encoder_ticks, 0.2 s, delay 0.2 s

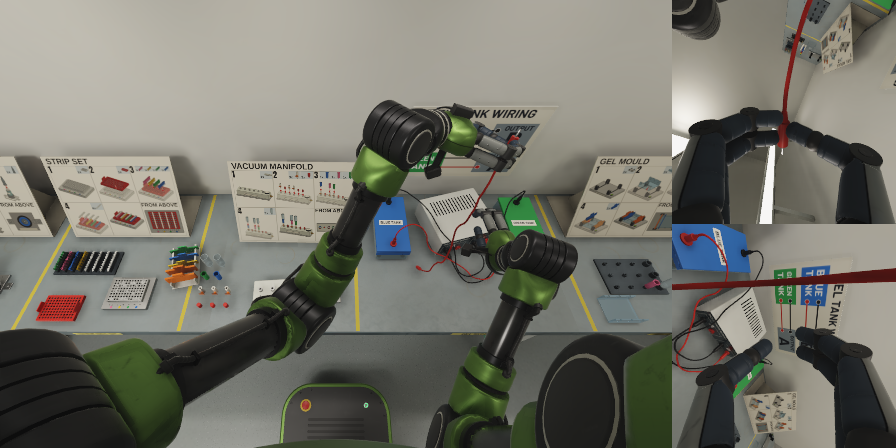R joints 26 -9 135 8 -103 -24, 499 -349 1210, 90 -1 -44, 44 6 89, 25, tips 0 -22 145, 12 21 146, -12 21 146. L joints -41 33 112 9 -78 -94, 489 -300 1461, -5 -96 -28, 96 3 -27, 4, tips 0 11 128, 12 -10 130, -12 -11 130. Torso joints 836. Base. Head 0 57. Camera 103 -2 1828, 54 0 -84, 0 -100 0
2342,1942,3589,2137,873,1774,25,0,-22,145,12,21,146,-12,21,146,1578,2423,3321,2151,1161,983,4,0,11,128,12,-10,130,-12,-11,130,836,0,0,2048,2048,2700

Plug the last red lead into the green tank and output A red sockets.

2342,1942,3589,2137,873,1774,26,0,-22,145,12,21,147,-12,21,146,1587,2436,3301,2160,1168,976,0,0,1,122,12,-1,125,-12,-3,125,836,0,0,2048,2049,2700
